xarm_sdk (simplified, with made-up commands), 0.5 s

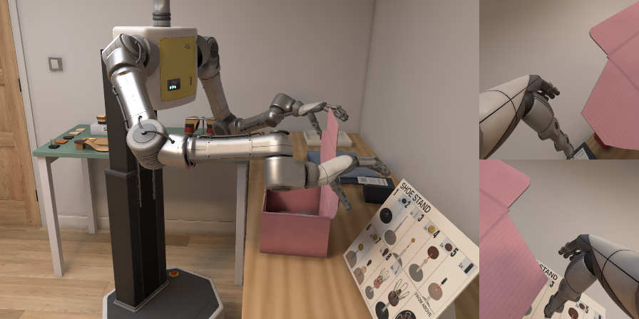R 856 -228 295, 60 46 -65, 51 41 76, 104, tips 9 -11 133, 25 112 135, 7 113 136, -11 113 131. L 624 305 303, 73 2 -68, -69 3 -73, 104, tips 9 10 133, 25 -112 135, 7 -113 135, -11 -114 131. Base. Camera 1014 -1223 693, -43 84 -33, 88 47 2
right.set_servo_cartesian([856.1, -228.5, 295.4, 130.7, 0.8, 128.1])
right.set_gripper_position(850)
right.move_thumb(8.7, -10.5, 132.8)
right.move_index(24.9, 112.4, 134.7)
right.move_middle(6.8, 112.8, 135.5)
right.move_ring(-11.3, 112.9, 131.0)
left.set_servo_cartesian([624.3, 305.0, 303.0, -133.3, 1.9, -90.5])
left.set_gripper_position(850)
left.move_thumb(8.7, 10.1, 133.0)
left.move_index(24.8, -112.1, 134.7)
left.move_middle(6.8, -112.8, 135.3)
left.move_ring(-11.4, -113.5, 130.8)
base.move(0.0, 0.0, 0.0)

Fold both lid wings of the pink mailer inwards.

right.set_servo_cartesian([855.3, -229.5, 295.7, 130.6, 0.8, 128.1])
right.set_gripper_position(846)
right.move_thumb(8.9, -11.6, 132.3)
right.move_index(24.9, 112.5, 135.3)
right.move_ring(-10.9, 113.7, 130.5)
left.set_servo_cartesian([650.6, 292.0, 298.7, -130.7, 0.8, -85.8])
left.move_thumb(8.3, 9.7, 133.3)
left.move_index(24.7, -111.5, 134.9)
left.move_middle(6.8, -113.0, 135.3)
left.move_ring(-11.4, -112.8, 131.3)
